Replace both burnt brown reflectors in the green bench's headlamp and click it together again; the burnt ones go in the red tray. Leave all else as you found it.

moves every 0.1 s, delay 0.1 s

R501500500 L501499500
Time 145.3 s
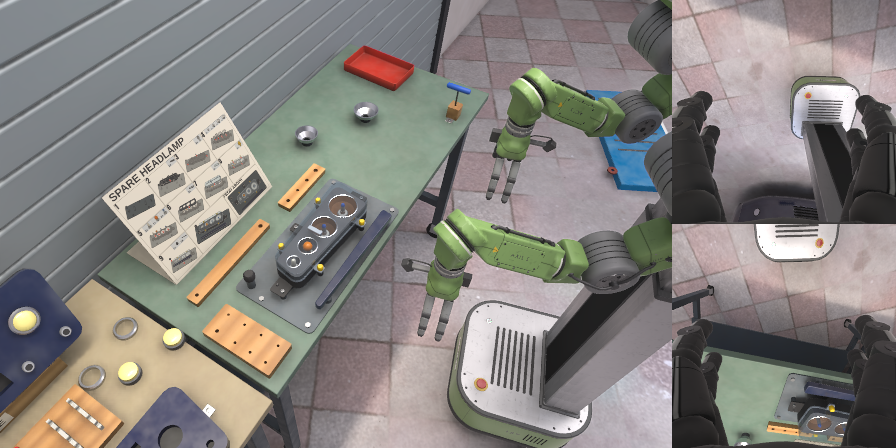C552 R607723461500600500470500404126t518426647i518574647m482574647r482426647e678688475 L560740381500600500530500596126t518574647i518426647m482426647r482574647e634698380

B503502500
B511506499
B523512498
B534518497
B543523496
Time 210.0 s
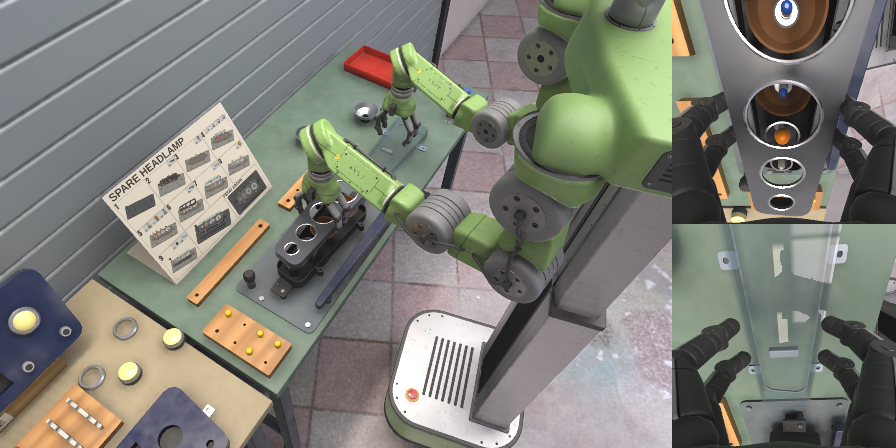C552 R550753534499600500583501444072t518453647i518541647m482541647r482459647e602694476 L496742445499600500583500444092t519554647i518446647m482449647r482552647e554684394

R479475480499507503500t500509500i500488500m500488500r500512500 L484489456
R469487471498512504500t500510500i500488500m500488500r500512500 L481495451
R465495468497515505500t500512500i500488500m500488500r500512500 L480498450
R467498469497517505500t500512500i500495500m500495500r500505500 L480497450
R471499472497517506500t500512500i500495500m500495500r500505500e497504498 L481497450e495505486
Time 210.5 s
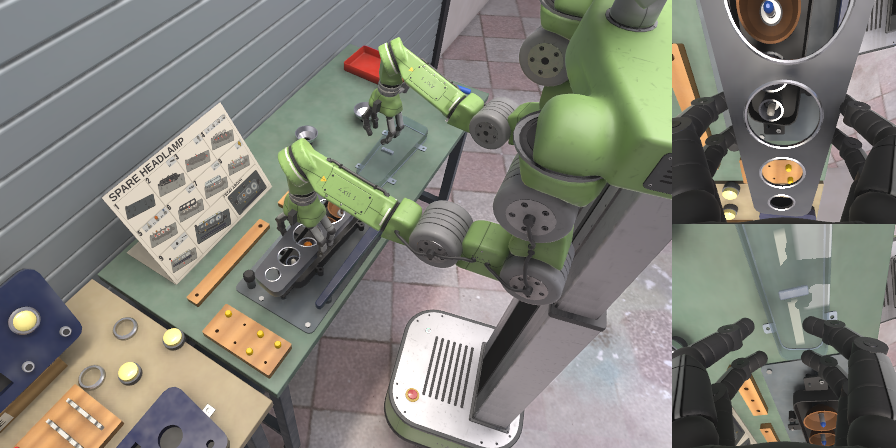C552 R536744522493600498570504429040t518468647i518524647m482524647r482476647e599693475 L486737421500600500583500444092t519554647i518446647m482449647r482552647e554683385

R474500472497516506500t500503500i500495499m500495499r500505499 L482497450
R477500472497516506500t500510497i500481494m500481494r500519494 L482497450
R479499472497517506500t500504500i500499500m500499500r500501500 L482496451
R482499471497517506500t500509498i500491497m500491497r500509497 L482497453
R483499470497517506500t500500502i500509503m500509503r500491503 L484497457
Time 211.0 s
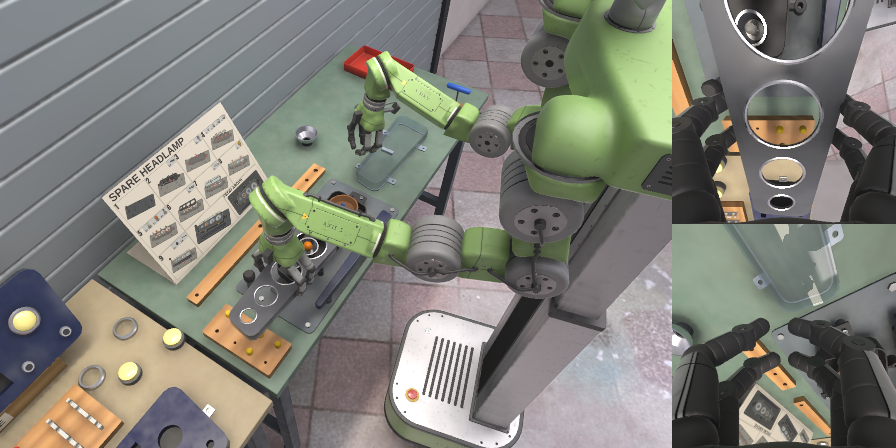C552 R522744507482598497545506411017t518480646i518513645m482513645r482487645e599697472 L475736394500600500583500444092t519554647i518446647m482449647r482552647e550684378

R485500469497516506500t500499501 L488497467
R486500468497516506500 L492498478
R488500466497517506500 L497499490
R489499464497517506500
R489499460497517506500
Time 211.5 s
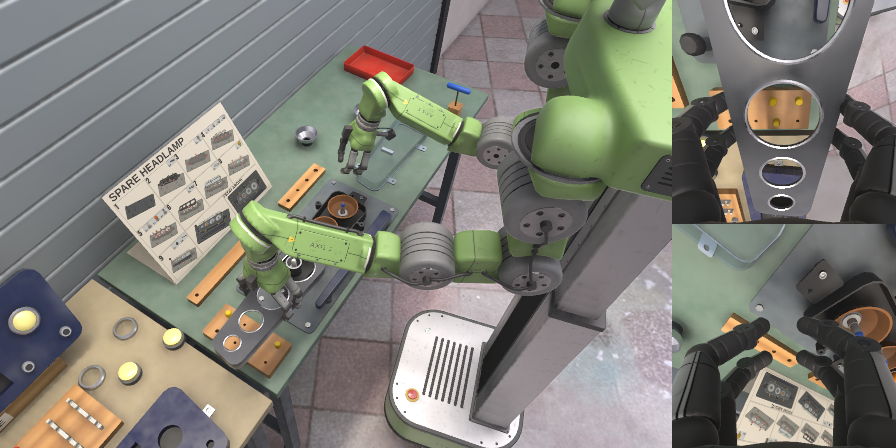C552 R513744489471596500515505401024t518480647i518520647m482520647r482480647e602702467 L470735382500600500583500444092t519554647i518446647m482449647r482552647e546683374

R489500457497516506500
R489500456497514506500 L501499500
R490502460497512505500
R494510472498507503500
R497518486499503501500
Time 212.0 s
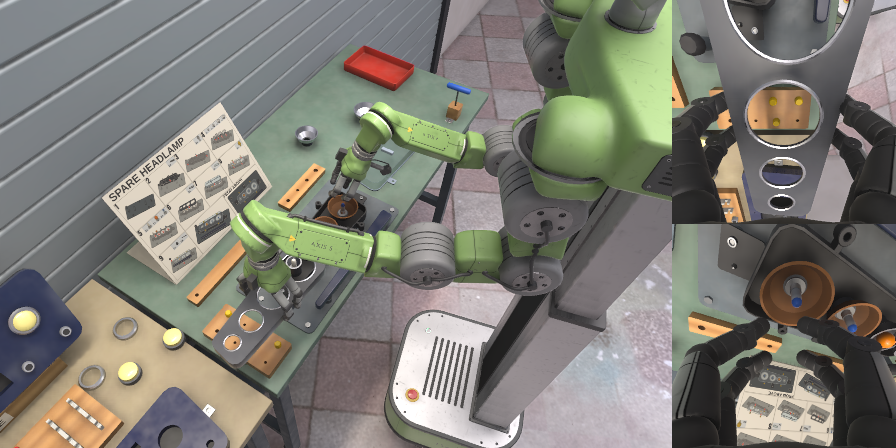C552 R506745468463593505489501401024t518480647i518520647m482520647r482480647e605705464 L470735382500600500583500444092t519554647i518446647m482449647r482552647e546684374

R500520496
R501518499
R501516500
R501514501
R502508501
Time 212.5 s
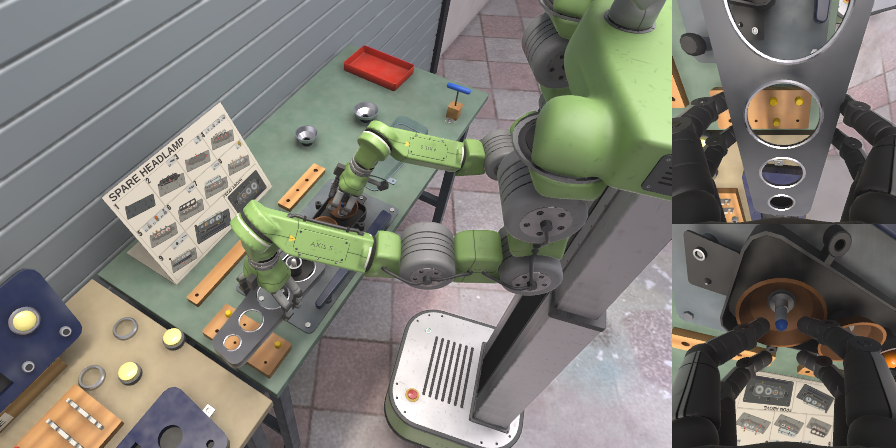C552 R506755466463593505487500401024t518480647i518520647m482520647r482480647e605708463 L470735382500600500583500444092t519554647i518446647m482449647r482552647e546684374

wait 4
R501500501 L501499501
hold
hold
hold
Rt500505500i500495500m500495500r500505500 L502499500
R501498501
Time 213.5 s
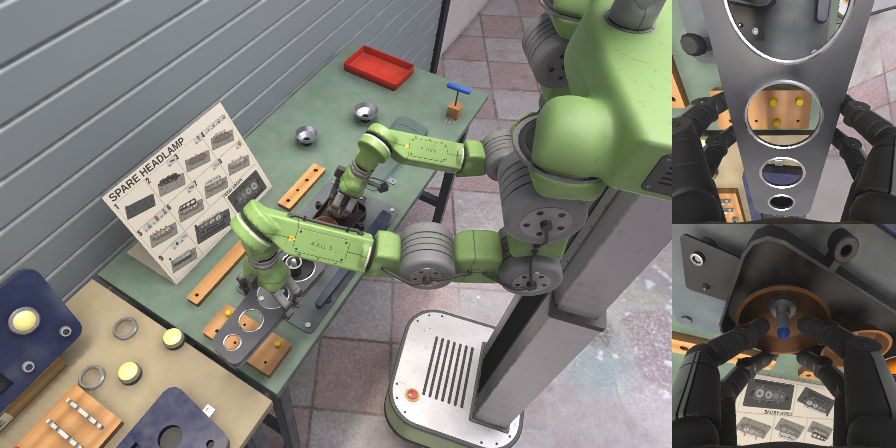C552 R506756466463593505487500401024t518480647i518520647m482520647r482480647e606708463 L470735382500600500583500444092t519554647i518446647m482449647r482552647e546683374

Rt500505500i500495500m500494500r500506500
Rt500505500i500494500m500494500r500506500
Rt500505500i500495500m500494500r500506500
Rt500505500i500494500m500494500r500506500
Rt500501500i500499500m500494500r500506500
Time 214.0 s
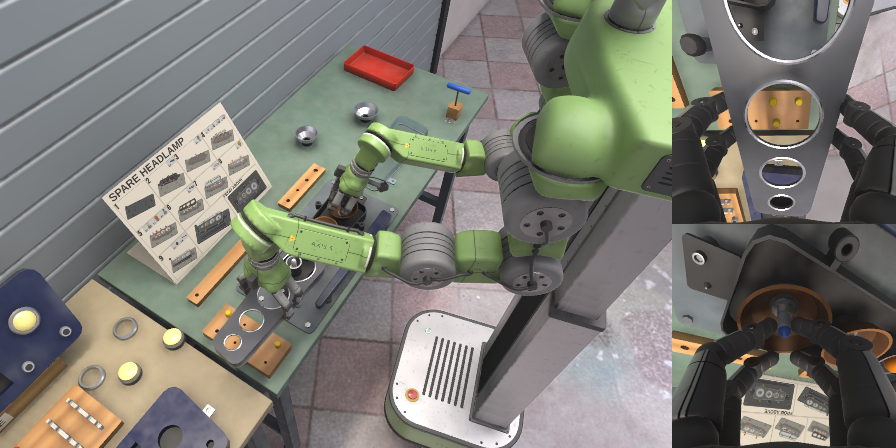C552 R506756466463593505487500401010t518488647i518514647m482512647r482487647e606708463 L470735382500600500583500444092t519554647i518446647m482449647r482552647e546684374

Ri500500499m500494499r500506499
Rt500508497i500489495m500491496r500509496
Rt500521489i500469483m500474484r500526484
Rt500532480i500456469m500461469r500539469
Rt500535476i500452463m500458464r500542464
Rt500534477m500459465r500541465
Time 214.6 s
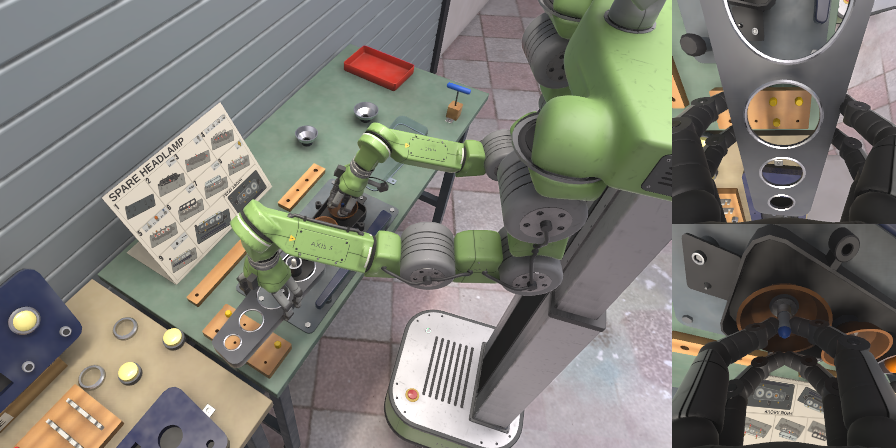C552 R506756466463593505487500401005t518491646i518511646m482504645r482495644e606708463 L470735382500600500583500444092t519554647i518446647m482449647r482552647e546684374

Rm500459466r500541466
hold
hold
R502498500
R502497500
R502496500
R502495500
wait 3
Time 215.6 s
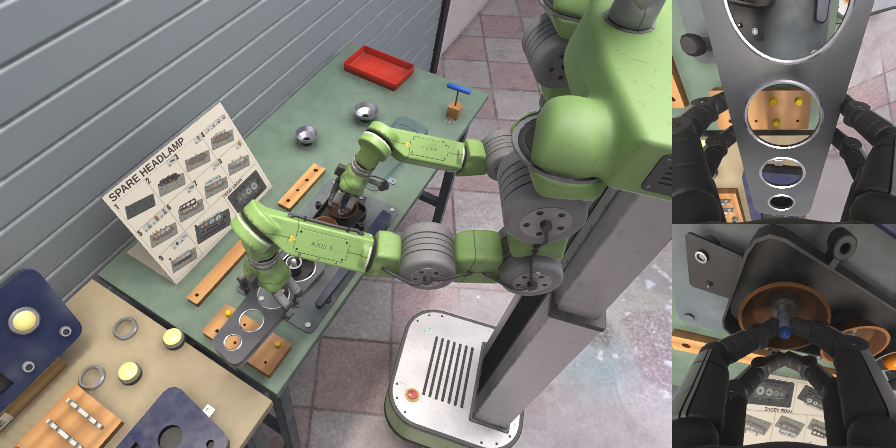C552 R506755466463593505487500401004t518491646i518511646m482504645r482495644e606708463 L470735382500600500583500444092t519554647i518446647m482449647r482552647e546684374

hold
hold
R501492500
R501482500
R500473502
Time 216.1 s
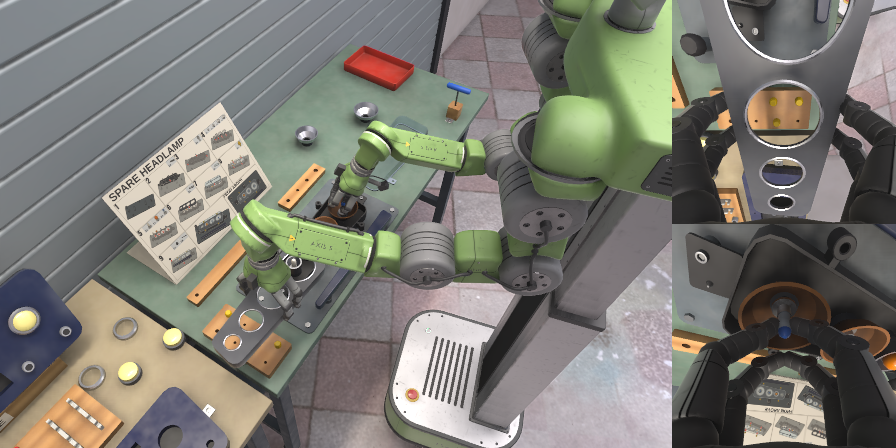C552 R506753466463593505487500401004t518491646i518511646m482504645r482495644e605707463 L470735382500600500583500444092t519554647i518446647m482449647r482552647e546684374

R497469506
R489476517
R480487528
R474496537
R471499542
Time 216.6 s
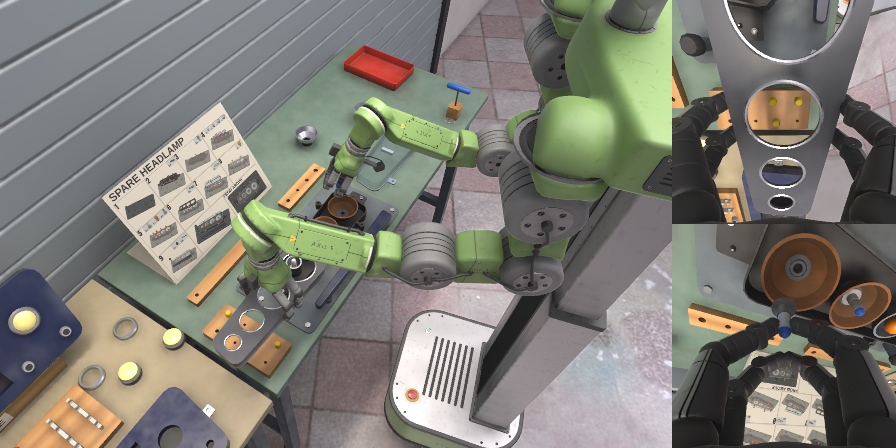C552 R501742473463593505488500401004t518491646i518511646m482504645r482495644e599705464 L470735382500600500583500444092t519554647i518446647m482449647r482552647e546684374

R471499543
R472499542
R472502541
R474509538500501501500
R481521528
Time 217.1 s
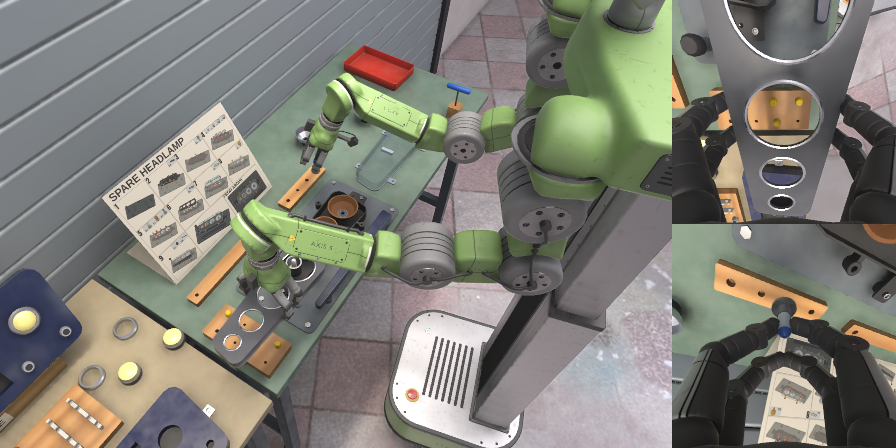C552 R485742495463593504488500401004t518491646i518511646m482504645r482495644e581701472 L470735382500600500583500444092t519554647i518446647m482449647r482552647e546684374

R490531516
R497530506
R500522501
R502512499
hold
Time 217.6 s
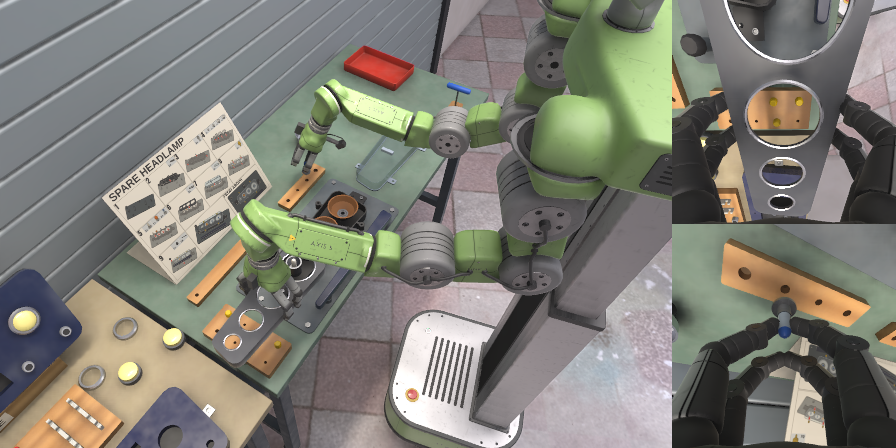C552 R479755504463593504487499401004t518491646i518511646m482504645r482495644e576702476 L470735382500600500583500444092t519554647i518446647m482449647r482552647e546684374

hold
hold
hold
hold
R501504500
R500509500
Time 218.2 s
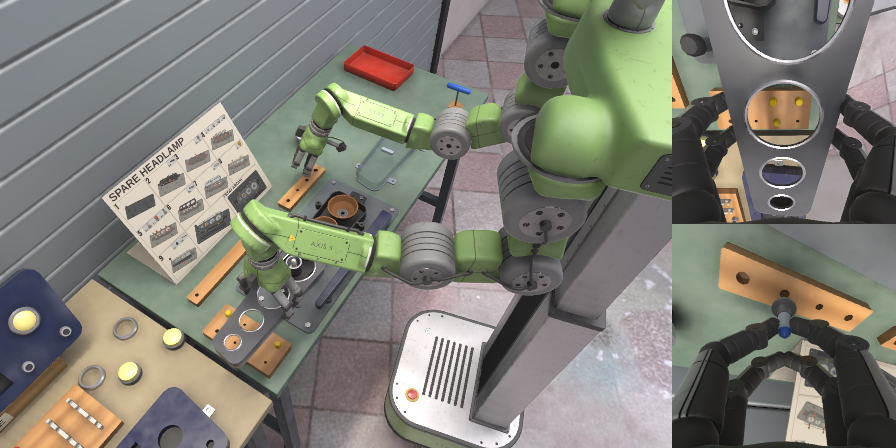C552 R479756504463593505487500401004t518491646i518511646m482504645r482495644e576702476 L470735382500600500583500444092t519554647i518446647m482449647r482552647e546684374

R500510499
R500509500
R501509500
R501507500
R501503500
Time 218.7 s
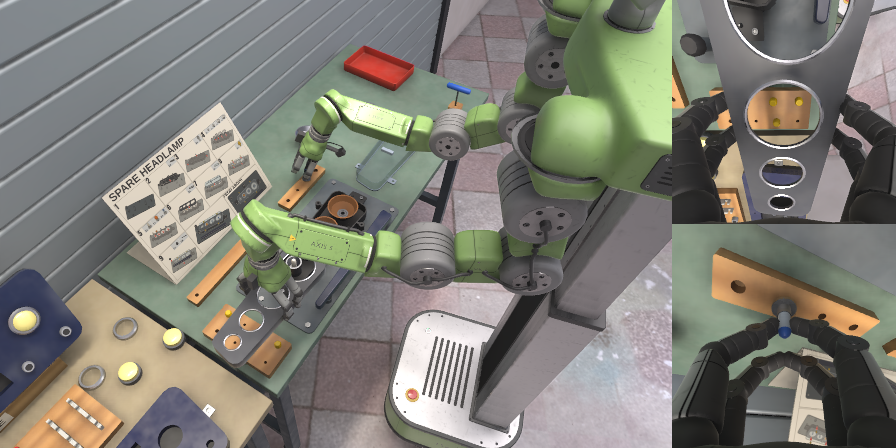C552 R479762504463593505487500401004t518491646i518511646m482504645r482495644e576703476 L470735382500600500583500444092t519554647i518446647m482449647r482552647e546684374

R501501500
hold
hold
Rt500518490i500473486m500476486r500524486
Rt500501500i500499500m500499500r500501500
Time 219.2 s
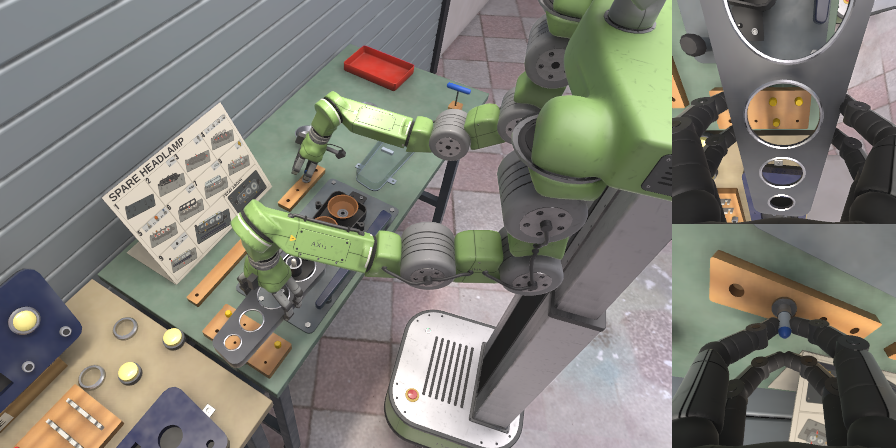C552 R479763504463593505487500401005t518490646i518511646m482505645r482495645e576703476 L470735382500600500583500444092t519554647i518446647m482449647r482552647e546684374

Rt500499500i500501500m500501500r500499500
Rt500499500i500501500m500501500r500499500
Rt500498499i500501499m500501499r500499499
R501500500t500498499i500501499m500502499r500498499
Rt500492500i500507500m500509500r500491500
Rm500510501r500490501
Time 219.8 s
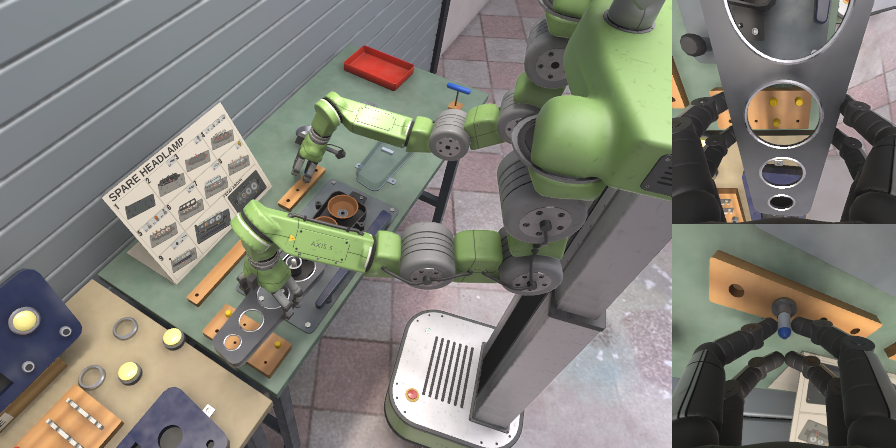C552 R479763504463593505487500401014t518485646i518516646m482509645r482490645e576703476 L470735382500600500583500444092t519554647i518446647m482449647r482552647e546684374

Rt500496501i500504501m500509502
Rm500505501r500495501
R501495500i500499500
R501488500
R501476499m500501500
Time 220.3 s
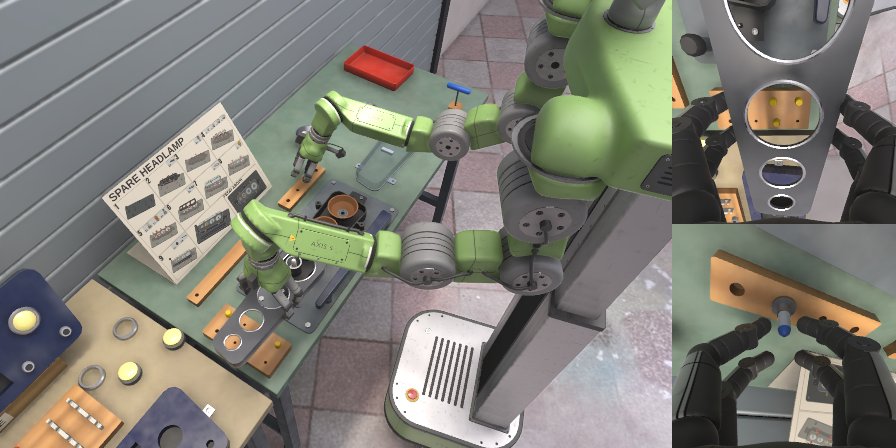C552 R479762504463593505487500401022t518481647i518520647m482518646r482482646e576703476 L470735382500600500583500444092t519554647i518446647m482449647r482552647e546684374

R502464496e499490499
R505463487e502491495 Le498503500
R509472472e506496490
R512484460
R513492453
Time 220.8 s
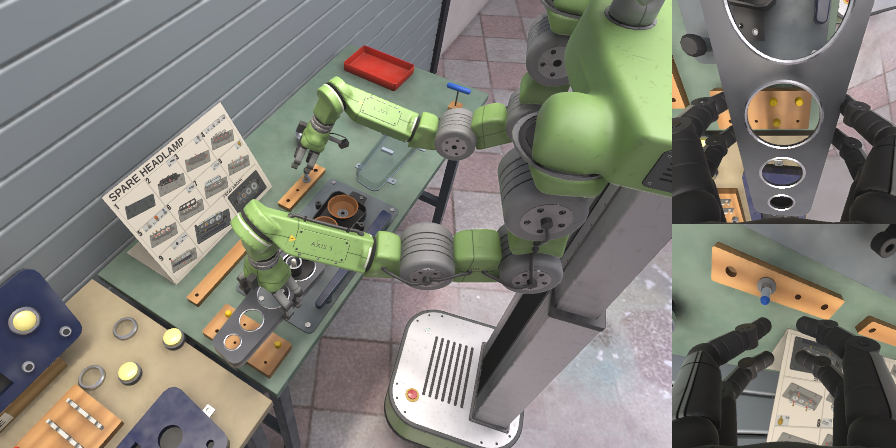C552 R481746495462592505487500401022t518481647i518519647m482519646r482482646e578701473 L470735382500600500583500444092t519554647i518446647m482449647r482552647e546684374

R514498450
R514499449
R514500450
R514500450
R514500452
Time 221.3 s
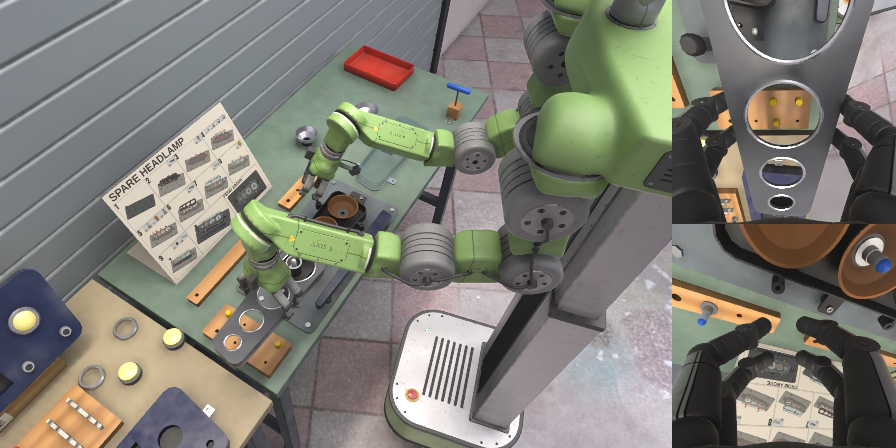C552 R489745466462593505487500401022t518481647i518519647m482519646r482482646e588704463 L470735382500600500583500444092t519554647i518446647m482449647r482552647e546684374

R514500454
R511503462
R508509474
R505515486
R502518495
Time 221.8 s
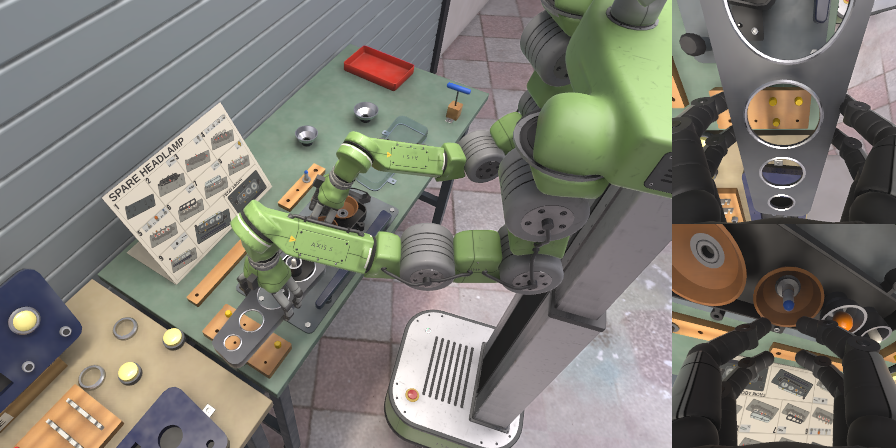C552 R493749448463593505487500401022t518481647i518519647m482519646r482482646e591706459 L470735382500600500583500444092t519554647i518446647m482449647r482552647e546684374

R501518500
R501515501
R502511500
hold
hold
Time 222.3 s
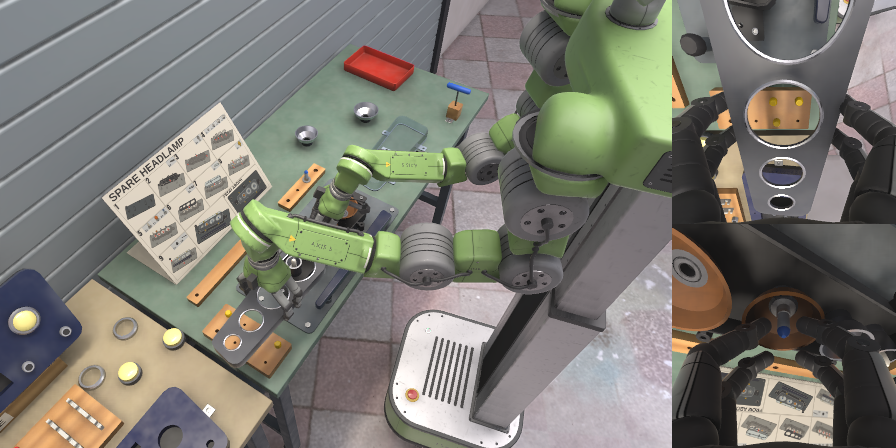C552 R493756448463593505487500401022t518481647i518519647m482519646r482482646e592707459 L470735382500600500583500444092t519554647i518446647m482449647r482552647e546684374

R501499501
Li500547492r500456492
hold
Rt500503500i500497500m500498500r500502500
Rt500505500i500494500m500495500r500504500
Rt500505500
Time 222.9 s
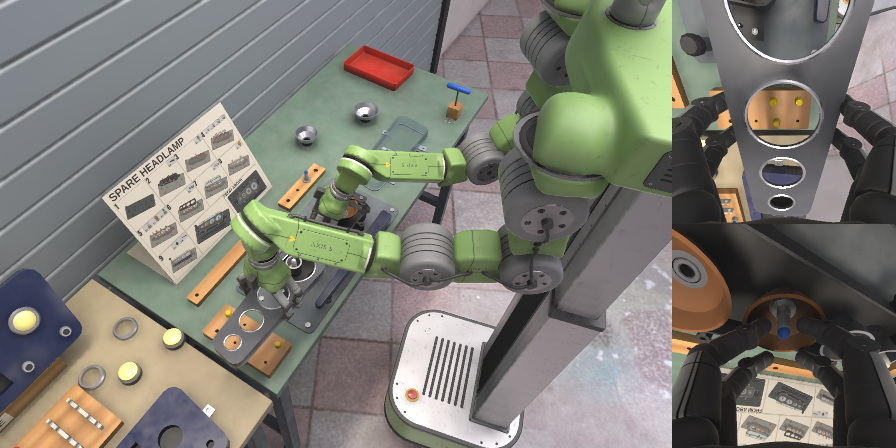C552 R493756448463593505487500401021t518482647i518519647m482519646r482482646e592707459 L470735382500600500583500444092t519554647i518446647m482449647r482552646e546684374

Rt500505500i500494500m500495500r500504500
Rt500505500i500494500m500495500r500504500
Rt500505500i500494500m500495500r500504500
R501499500t500500499i500499499m500495500r500504500
Rm500495500r500504500
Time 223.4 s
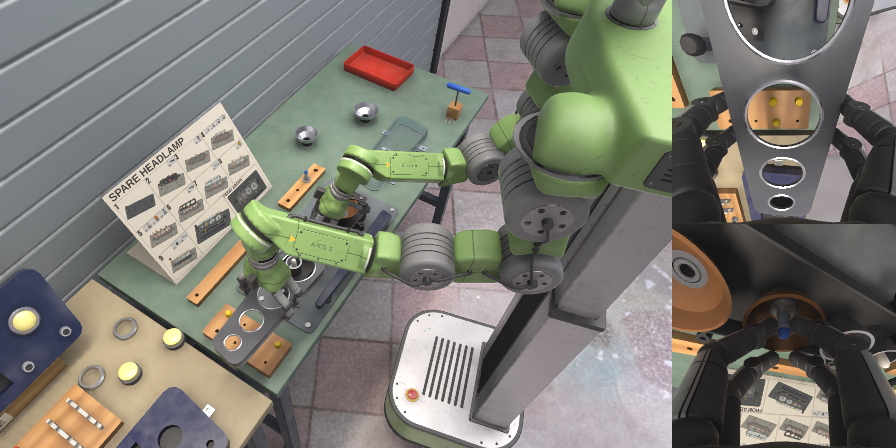C552 R493756448463593505487500401008t518488648i518513648m482511647r482488646e592707459 L470735382500600500583500444092t519554647i518446647m482449647r482552646e546684374

Rt500500499m500495500r500504500
Rm500495500r500504500
Rr500504500
Rt500506498i500491497m500492496r500508497
Rt500520490i500472485m500473483r500526484
Rt500531481i500458470m500460467r500540469
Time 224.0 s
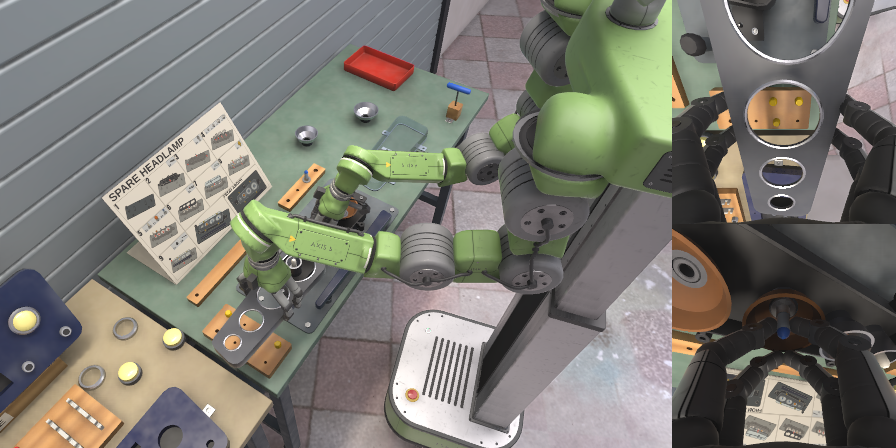C552 R493756448463593505487500401008t518488647i518512647m482505646r482493646e592707459 L470735382500600500583500444092t519554647i518446647m482449647r482552646e546684374

Rt500533477i500455464m500457462r500543463
Rt500533478i500455465m500457463r500543464
Rr500542465
Rt500532479
hold
R501496500
R501495500
hold
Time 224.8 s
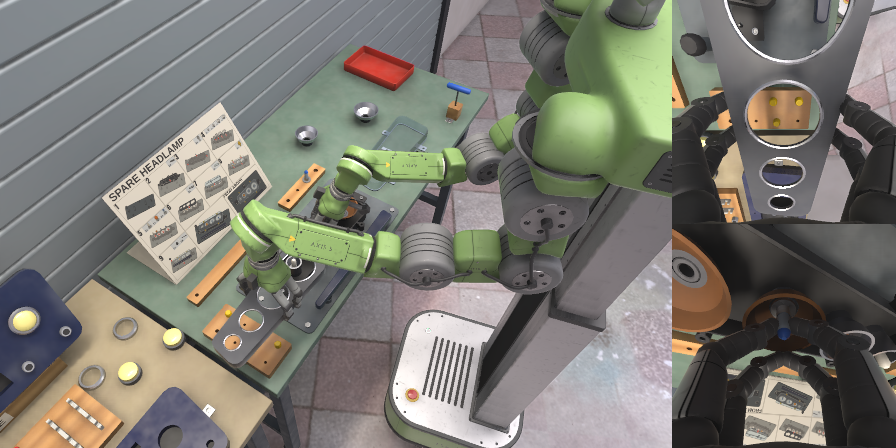C552 R493756448462593505487500401005t518490645i518511646m482503645r482494645e592707459 L470735382500600500583500444092t519554647i518446647m482449647r482552646e546684374

R502499501
hold
hold
hold
R502491500
R501482500
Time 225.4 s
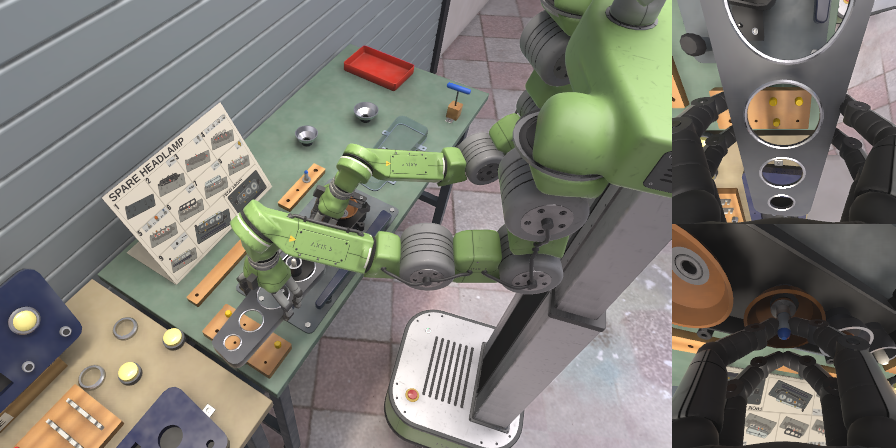C552 R493755448463593505487500401005t518490645i518511646m482503645r482494645e592707459 L470735382500600500583500444092t519554647i518446647m482449647r482552646e546684374

R500473502
R497470506
R489476515
R481487526
R474496535
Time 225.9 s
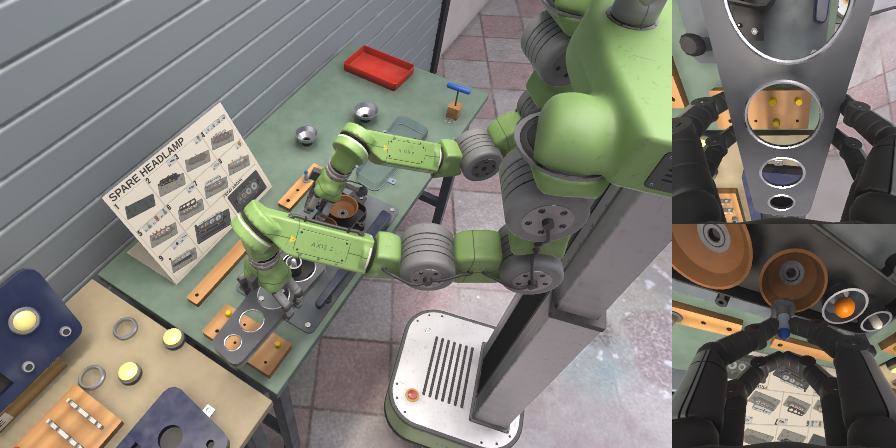C552 R488742454463593505487500401005t518490645i518511646m482503645r482494645e586703460 L470735382500600500583500444092t519554647i518446647m482449647r482552646e546684374

R471499540
R470499541501500500500
R470499540
R471502539
R474509536
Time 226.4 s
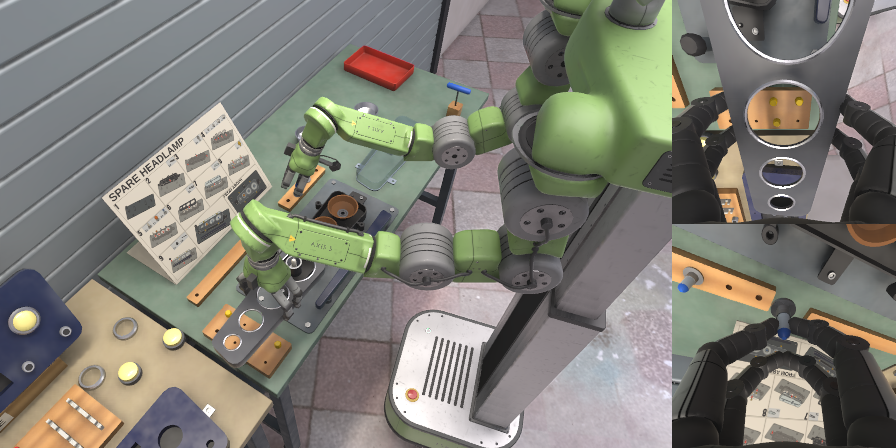C552 R473742473463593505487500401005t518490645i518511646m482503645r482494645e574699465 L470735382500600500583500444092t519554647i518446647m482449647r482552646e546684374

R482521526
R490530515
R497529506
R501521501
R502511499
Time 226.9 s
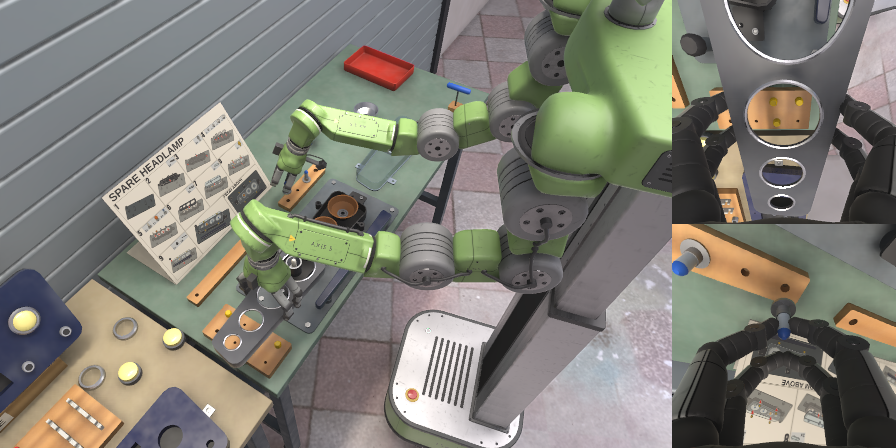C552 R466755484463593505487500401005t518490645i518511646m482503645r482494645e566698470 L470735382500600500583500444092t519554647i518446647m482449647r482552646e546684374

R502503499
hold
hold
R501504500
R500510499
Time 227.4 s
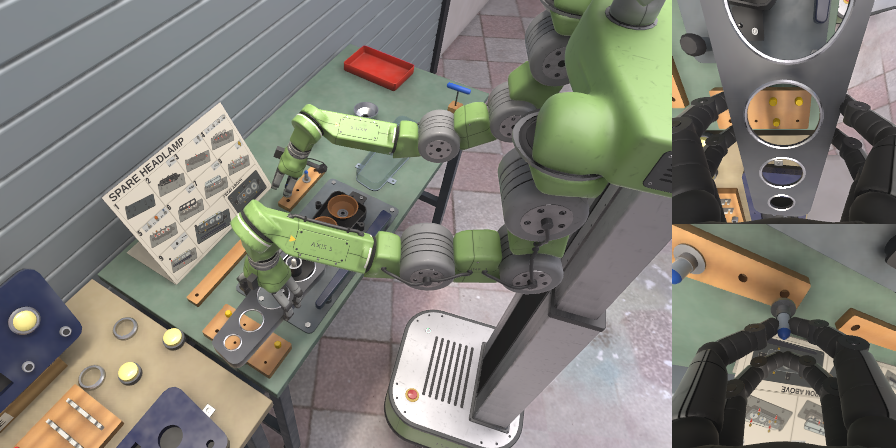C552 R466757483463593505487500401005t518490645i518511646m482503645r482494645e566699470 L470735382500600500583500444092t519554647i518446647m482449647r482552646e546684374

R500511499
R501510499
R502509500
R502507500
R501503500
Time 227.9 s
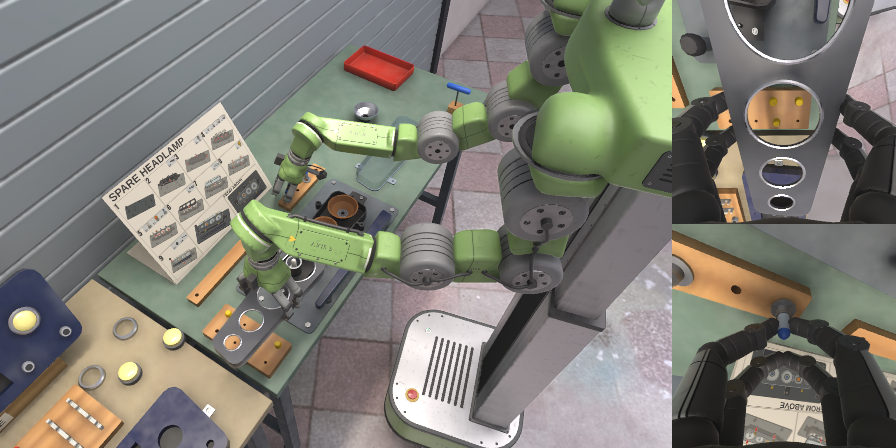C552 R466763483463593505487501401005t518490645i518511646m482503645r482494645e566700469 L470735382500600500583500444092t519554647i518446647m482449647r482552646e546684374

R501501500
hold
hold
Rt500517491i500474486m500475485r500525485
Rt500499500i500499500m500499500r500501500
Ri500501500m500501500r500499500
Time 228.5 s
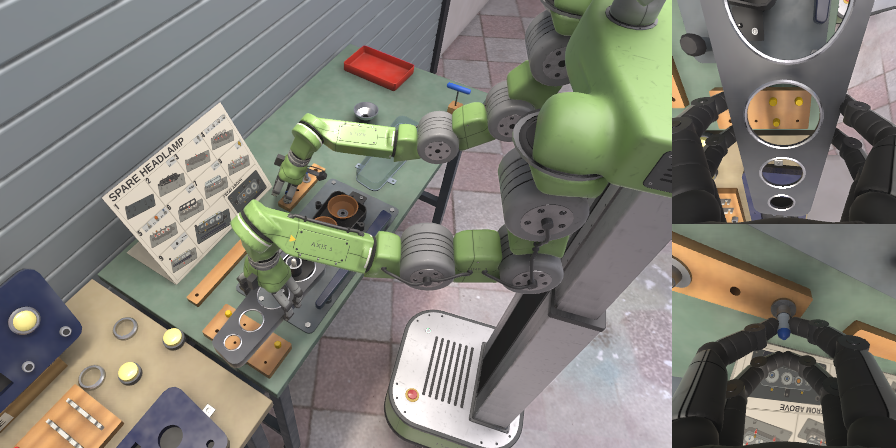C552 R466763483463593505487500401005t518489646i518511646m482504645r482494645e566700470 L470735382500600500583500444092t519554647i518446647m482449647r482552646e546684374

Rt500499500i500501500r500499500
Rt500499499i500501499m500501499r500499499
Rt500498499i500502499m500502499r500498499
Rt500491500i500509500m500513500r500489500
Rt500484501i500515501m500519501r500483501
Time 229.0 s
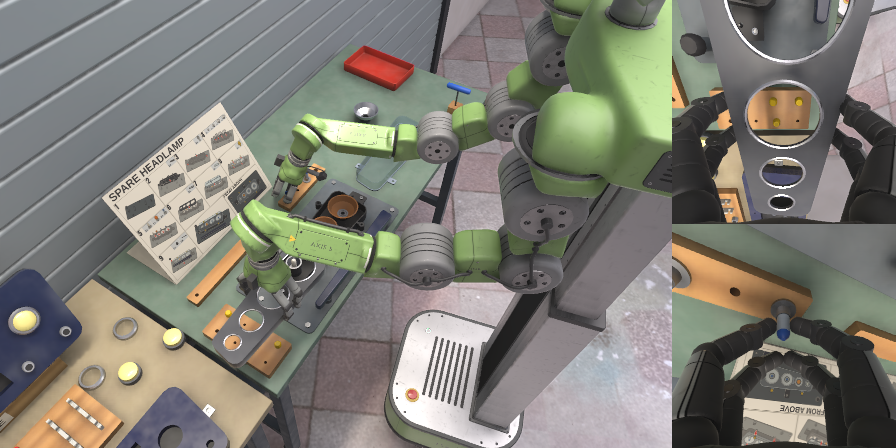C552 R466763483463593505487500401011t518486645i518513646m482507645r482491645e566700470 L470735382500600500583500444092t519554647i518446647m482449647r482552646e546684374

Rt500482501i500518501m500523501r500479501
Rt500482501i500518501m500522501r500479501
Rt500483500i500518500m500520500r500480500
Rt500482500i500519500m500520500r500481500
Rt500482500i500519500m500519500r500481500
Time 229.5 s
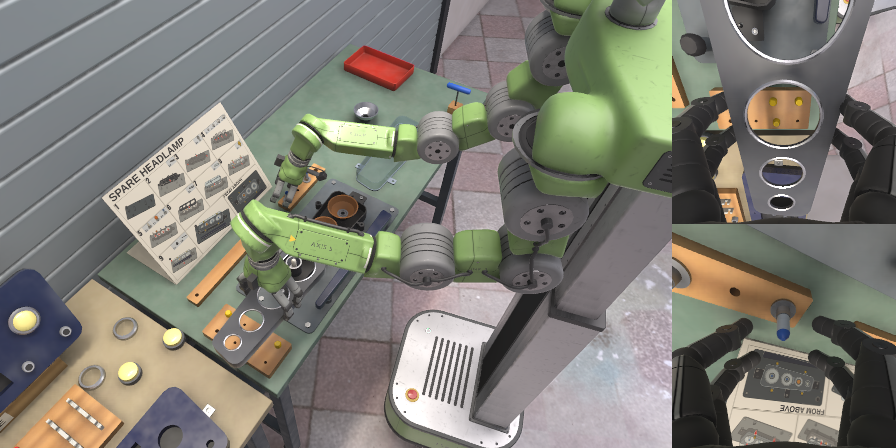C552 R466763483463593505487500401059t518461647i518537647m482535647r482465647e566700469 L470735382500600500583500444092t519554647i518446647m482449647r482552646e546684374

Rm500515500r500485500
Rt500494500
hold
hold
hold
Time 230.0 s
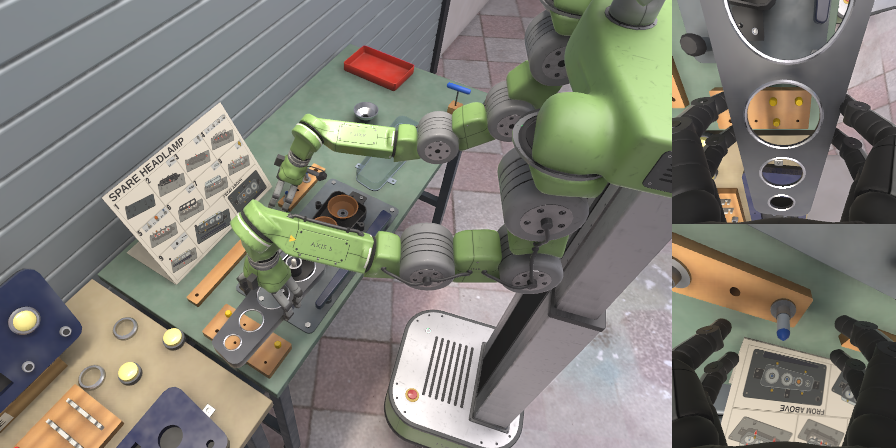C552 R466763483463593505487500401095t518444647i518555647m482555647r482444647e566700469 L470735382500600500583500444092t519554647i518446647m482449647r482552646e546684374

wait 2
R501495500
R501487500
R503477500
R505469499
R507471498500499500500
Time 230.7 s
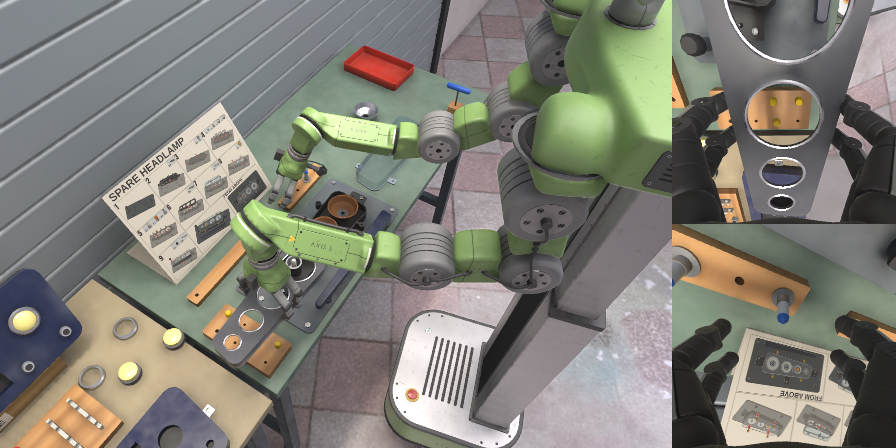C552 R466757483463593505487500401095t518444647i518555647m482556647r482444647e566699469 L470735382500600500583500444092t519554647i518446647m482449647r482552646e546684374

R508479497500498499500
R512488496500495498500
R515491495501491497500
R518494494502487495500
R520496493503484495500
